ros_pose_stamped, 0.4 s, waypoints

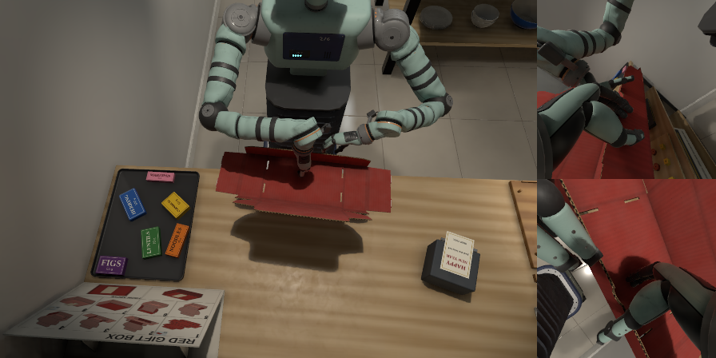R 404 -16 902, -58 -19 -79, 78 17 -61, 81, tips 13 -11 103, 17 86 105, 4 87 105. L 379 83 918, 8 -33 -94, -20 92 -34, 30, tips 13 -18 104, 18 -60 105, 4 -62 105. Base. Camera 980 -50 1924, -43 -6 -90, -8 100 -3
right_pose: {position: {x: 0.4044, y: -0.0163, z: 0.9020}, orientation: {x: -0.585, y: -0.744, z: 0.269, w: 0.176}}
right_gripper: {position: 0.0806}
right_thumb: {thumb_x: 0.0130, thumb_y: -0.0105, thumb_z: 0.1031}
right_index: {index_x: 0.0172, index_y: 0.0860, index_z: 0.1049}
right_middle: {middle_x: 0.0037, middle_y: 0.0870, middle_z: 0.1054}
left_pose: {position: {x: 0.3791, y: 0.0832, z: 0.9177}, orientation: {x: -0.106, y: 0.979, z: -0.173, w: 0.021}}
left_gripper: {position: 0.0305}
left_thumb: {thumb_x: 0.0130, thumb_y: -0.0179, thumb_z: 0.1045}
left_index: {index_x: 0.0180, index_y: -0.0604, index_z: 0.1049}
left_middle: {middle_x: 0.0035, middle_y: -0.0615, middle_z: 0.1053}
base: {forward: 0.0000, left: 0.0000, turn_left: 0.000}

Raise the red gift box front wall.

right_pose: {position: {x: 0.3975, y: -0.0181, z: 0.8889}, orientation: {x: -0.598, y: -0.757, z: 0.223, w: 0.139}}
right_thumb: {thumb_x: 0.0129, thumb_y: -0.0108, thumb_z: 0.1037}
right_index: {index_x: 0.0211, index_y: 0.0993, index_z: 0.1000}
right_middle: {middle_x: 0.0038, middle_y: 0.0980, middle_z: 0.1037}
left_pose: {position: {x: 0.3585, y: 0.0852, z: 0.9176}, orientation: {x: -0.097, y: 0.985, z: -0.141, w: 0.016}}
left_gripper: {position: 0.0318}
left_thumb: {thumb_x: 0.0125, thumb_y: -0.0178, thumb_z: 0.1045}
left_index: {index_x: 0.0181, index_y: -0.0603, index_z: 0.1049}
left_middle: {middle_x: 0.0029, middle_y: -0.0645, middle_z: 0.1061}
base: {forward: 0.0002, left: 0.0000, turn_left: 0.000}
